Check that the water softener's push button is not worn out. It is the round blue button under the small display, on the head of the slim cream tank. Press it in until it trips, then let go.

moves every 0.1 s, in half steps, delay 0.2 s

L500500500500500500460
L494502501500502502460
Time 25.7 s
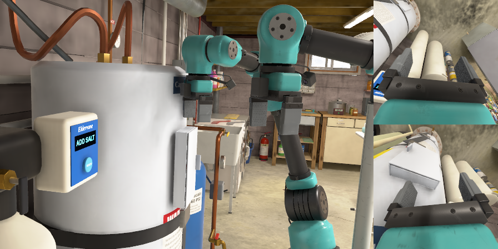C508 R508532509500600500539500408094 L544527429501600500539500408094

L482504504499502506460
L461510511499506512460
L438516518498510518460
L418522522497512525460
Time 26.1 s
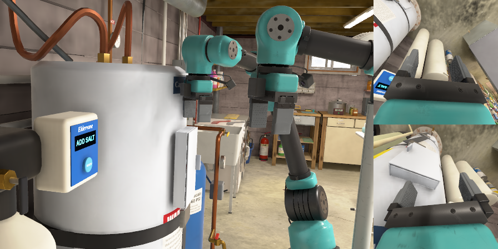C508 R508532509500600500538500408094 L542527429497600499537500407065

L404526526498516531460
L397528528498518534460
L397528528498516534466
L399528528498516534500
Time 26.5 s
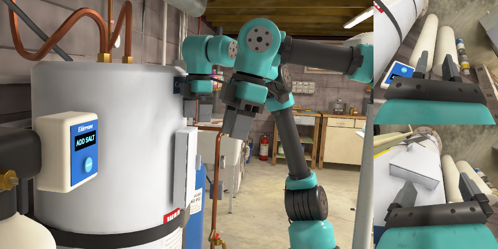C508 R508532509500600500538500408094 L520533435475597499524506403025

L399528528496518535500
L398530526496518535500
L398532526498516532500
L396534526498516534500
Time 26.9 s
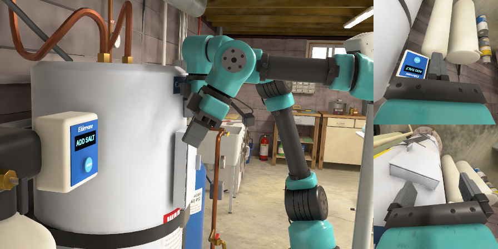C508 R508532509500600500538500408094 L500539441454589502512508401000

L398534526496518535500
L400536526496518535500
L400538526498518534500
L406536523498516532500
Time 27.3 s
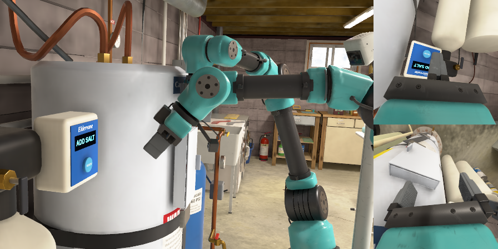C508 R508532509500600500538500408094 L475547447432573508495506400000

L412536523498514531500
L428532519499512526500
L443526513499510522500
L461518509498508516500
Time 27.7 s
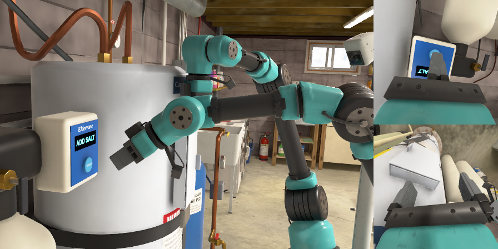C508 R508532509500600500538500408094 L458554452420559515484503401000

L474512505499506510500
L488506501
L496502500500500502500
hold
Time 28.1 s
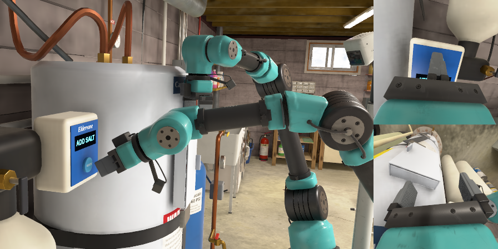C508 R508532509500600500538500408094 L450558453416550519478500402000

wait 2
L498500498
L495502495
L493504495
L491504495
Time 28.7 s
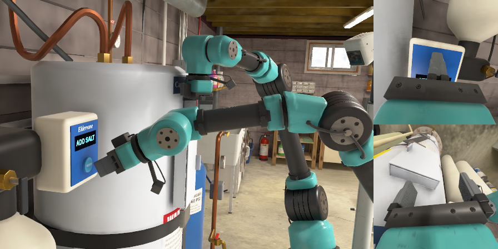C508 R508532509500600500538500408094 L450558453415550519478500402000

L489504495
L489504495
L490504499
L490502501
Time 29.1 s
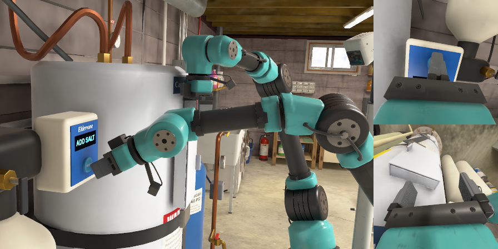C508 R508532509500600500538500408094 L448559452415550519478500402000

L490502503
L490504503
L488504503
L500500500
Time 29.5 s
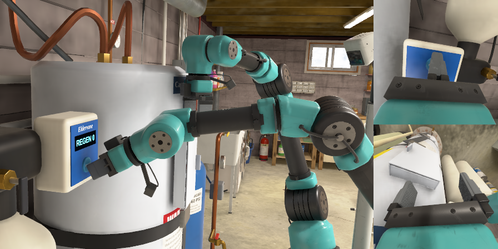C508 R508532509500600500538500408094 L446559452415550519479500402000

hold
hold
L498502500
hold
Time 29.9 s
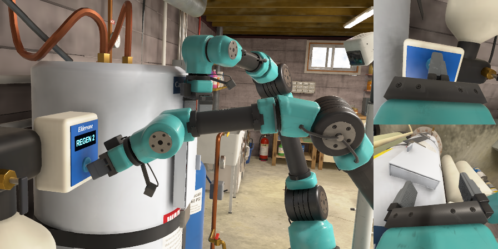C508 R508532509500600500538500408094 L446559452415550519478500402000

hold
L508496499
L522490495500500500540
L539476491500500500540
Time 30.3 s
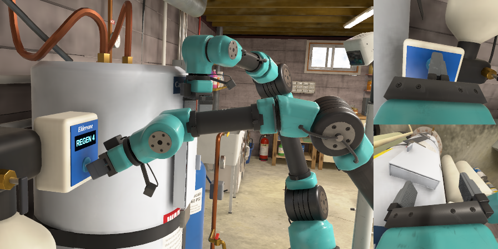C508 R508532509500600500538500408094 L446559452415550519478500402000

L553468488500500500540
L563462486500502500540
L565462484500502500540
L563462484500500498540
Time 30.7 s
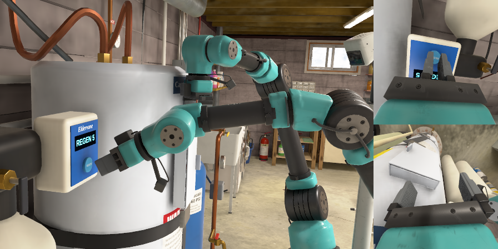C508 R508532509500600500539500408094 L454555450415550519478500402018

L555468487500500498540
L545472491500502500540
L535478492500502500540
L524486495
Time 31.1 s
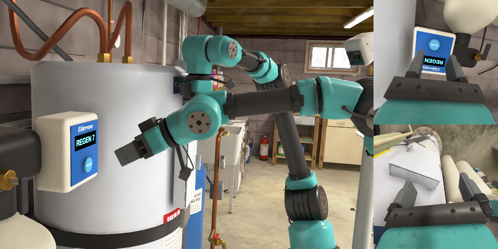C508 R508532509500600500538500408094 L467547447416550519478500402054

L514492496
L506498499
hold
L500500500
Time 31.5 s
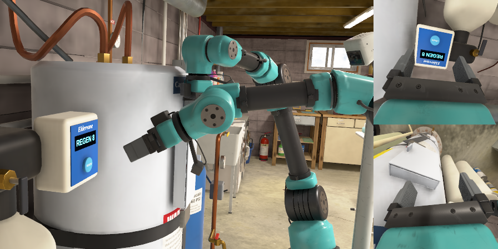C508 R508532509500600500538500408094 L473544446416550520477500403090

hold
hold
hold
hold
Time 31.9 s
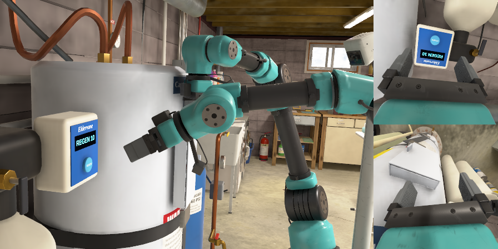C508 R508532509500600500538500408094 L473543446416550520477500403094

hold
hold
hold
hold
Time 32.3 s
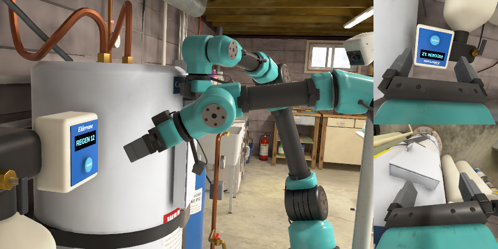C508 R508532509500600500538500408094 L473544446416550520477500403094

hold
hold
hold
hold
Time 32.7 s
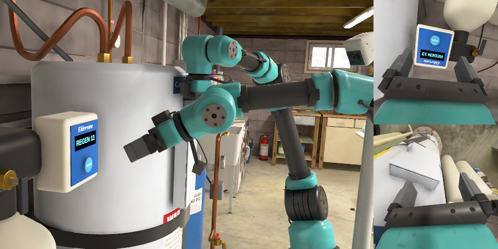C508 R508532509500600500538500408094 L473544446416550520477500403094

hold
hold
hold
hold
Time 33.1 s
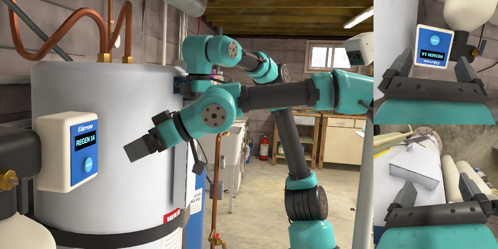C508 R508532509500600500538500408094 L473544446416550520477500403094

done
